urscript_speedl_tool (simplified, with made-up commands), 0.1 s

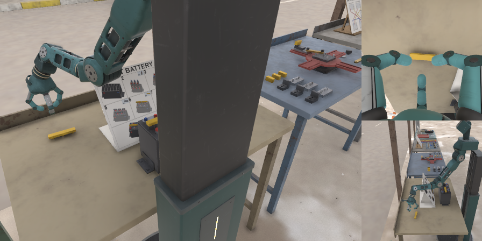R -519 553 857, 0 100 0, 100 0 10, 42, tips 0 -30 137, 25 15 136, -26 15 137. Base. Camera 664, 0 57 82, 100 -1 0

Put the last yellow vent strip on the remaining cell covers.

speedl(in_tool([-0.039, 0.038, 0.084, -0.03, -0.07, 0.17]), a=5)
rq_move(175)
set_thumb([0.000, 0.000, 0.000])
set_index([0.000, 0.000, 0.000])
set_middle([0.000, 0.000, 0.000])
set_base([0.000, 0.000, 0.00])
